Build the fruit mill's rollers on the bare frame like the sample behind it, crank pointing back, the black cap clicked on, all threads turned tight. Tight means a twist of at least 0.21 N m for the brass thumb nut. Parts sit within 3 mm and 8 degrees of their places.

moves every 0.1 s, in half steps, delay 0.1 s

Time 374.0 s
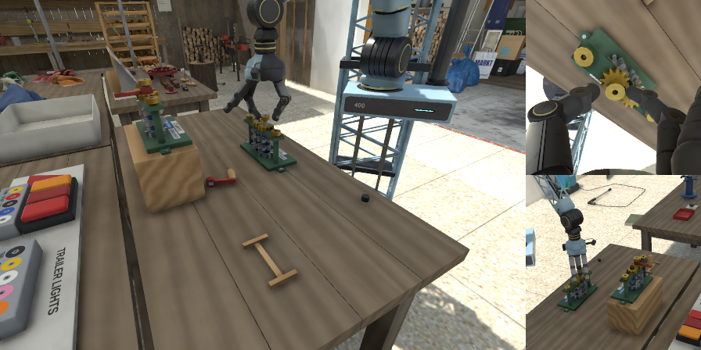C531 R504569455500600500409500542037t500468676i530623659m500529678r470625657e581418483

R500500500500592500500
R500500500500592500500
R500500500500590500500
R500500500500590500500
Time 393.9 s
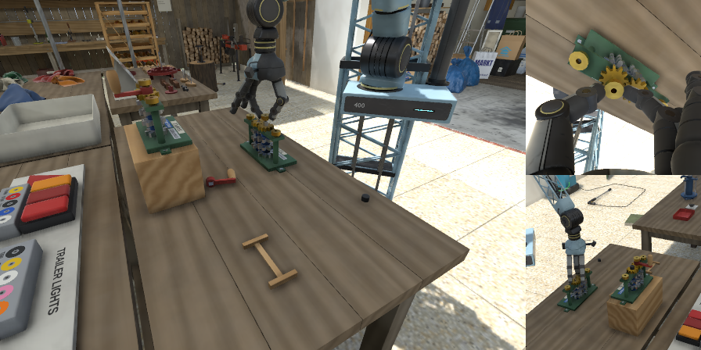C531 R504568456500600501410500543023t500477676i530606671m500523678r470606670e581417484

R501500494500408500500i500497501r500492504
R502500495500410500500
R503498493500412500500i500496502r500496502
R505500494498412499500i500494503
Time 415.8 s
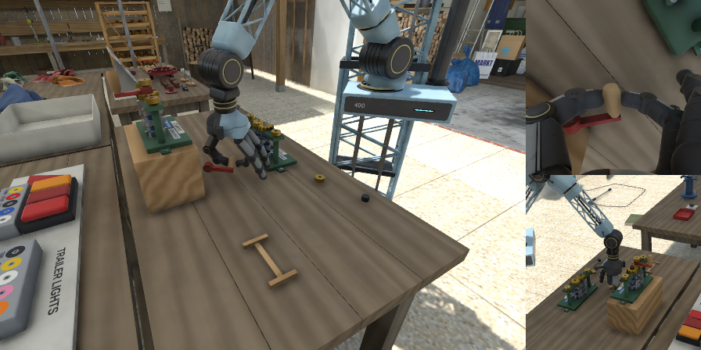C531 R480597423502599511598500478018t500477657i530596675m500518660r470599675e536443470

R524490485536498494500
R524492485540498494500
R525496487541498492500
R525498487541496492500
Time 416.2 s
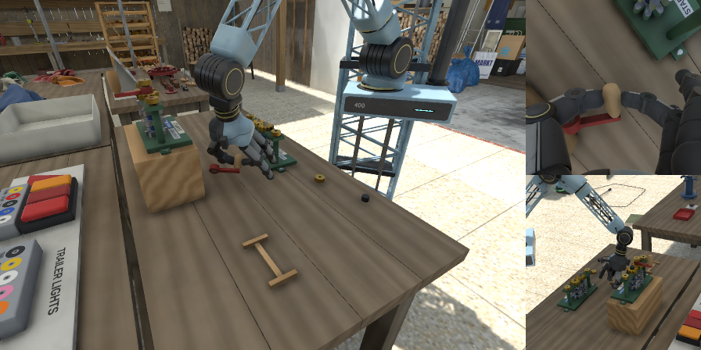C531 R485595421506593536598501480018t500477657i530595676m500518660r470599675e538448457

R526500486539496491500
R526500486539498491500
R525500487541498492500
R525500487540498494500
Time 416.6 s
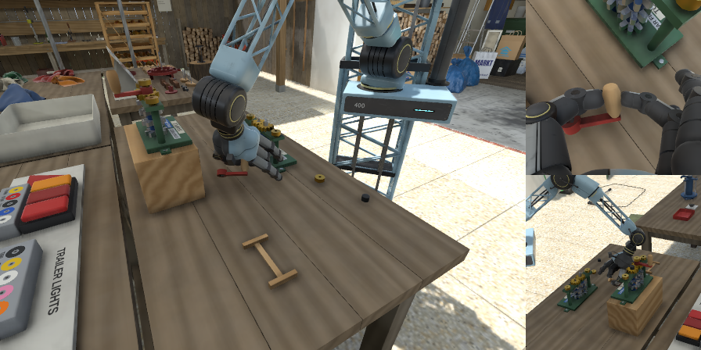C531 R490594419510580560598500483018t500477657i530595676m500518660r470599675e538458443

R526502486539498491500
R525502487539498491500
R525502487539496491500
R527500488539498491500
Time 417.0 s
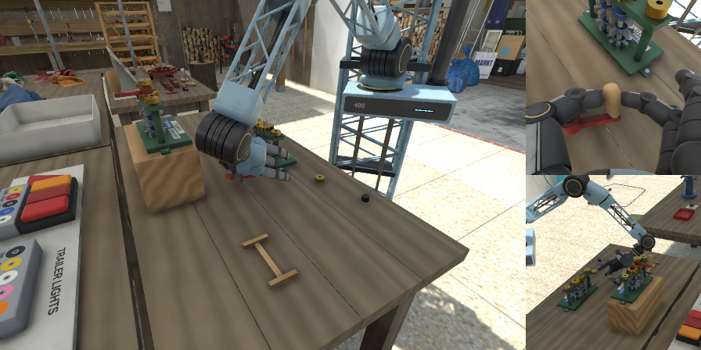C531 R495594417513560579599500484018t500477657i530595676m500518660r470599675e539471430

R526502490539498491500
R524502491539498491500
R524502491536498492500
R521502492532500492500
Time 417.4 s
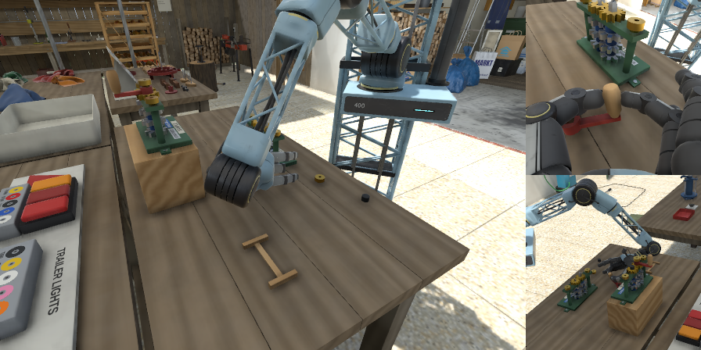C531 R500593415514536592599498486018t500477657i530595676m500518660r470599675e540485419

R514502498522500495500
R507502499512500497500
hold
hold
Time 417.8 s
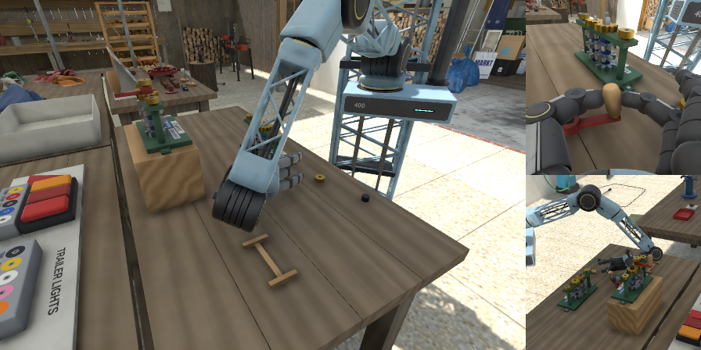C531 R503593414515523596599497485018t500477657i530595676m500518660r470599675e541495414

R500500500
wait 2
R500504500497500501500
R500510500493500501500
R500512500493500501500
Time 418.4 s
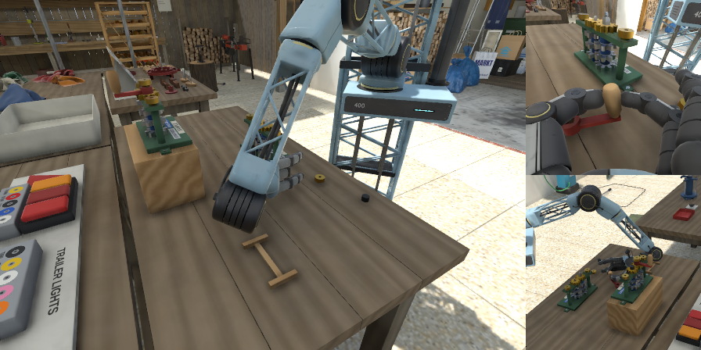C531 R503594414515523596599497485018t500477657i530595676m500518660r470599675e541495413

R500512500493500501500
R500514500
R499512502
R500512500
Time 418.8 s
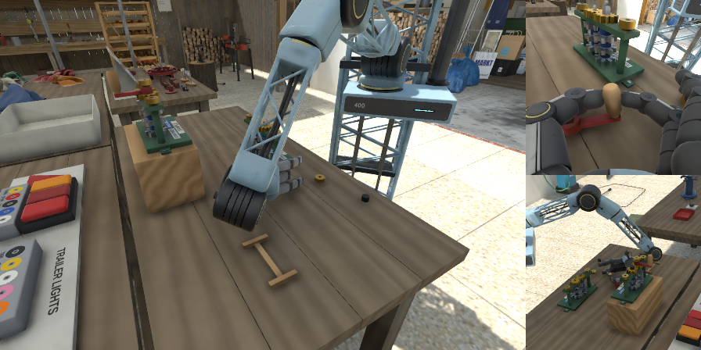C531 R503596414515528595599497485018t500477657i530595676m500518660r470599675e540494414

R500512500t500508497m500486492r500499500
R502512501
R500512500m500485492r500498500
Rr500497501
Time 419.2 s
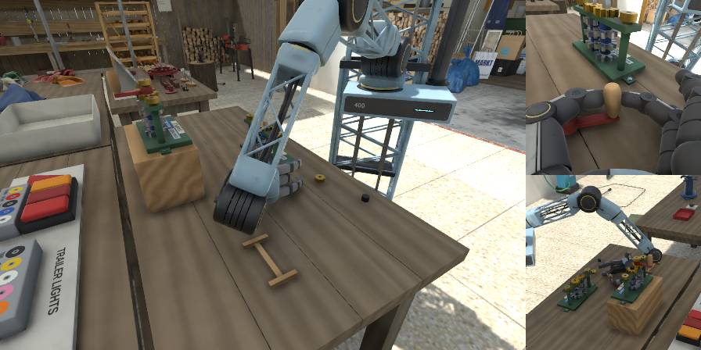C531 R503599414515528595599497485017t500477657i530595676m500518660r470598675e540496413

hold
hold
R500502500t500506498m500489494
R500504500t500502499m500496498r500501500
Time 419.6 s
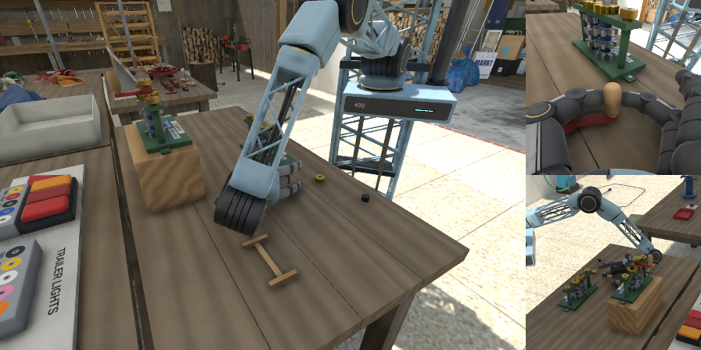C531 R503600414515528595599497485017t500477657i530595676m500518660r470596676e540497413

Rt500499500m500500501
Rm500501500
Rt500499500
Rt500499500m500500499
